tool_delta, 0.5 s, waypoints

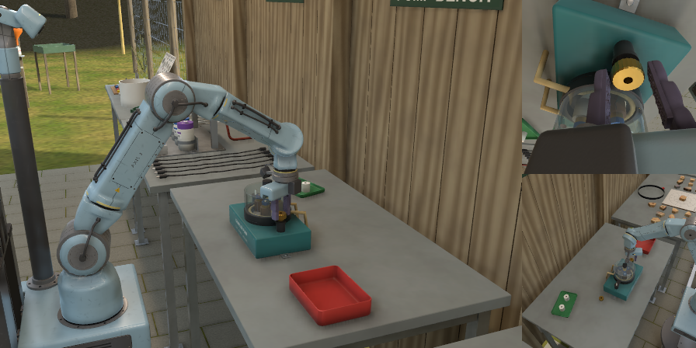R 57 558 1334, 0 100 0, -68 0 -73, 35. Base. Camera 671, 0 32 95, 100 1 0

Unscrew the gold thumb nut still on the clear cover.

R515510500500500629500
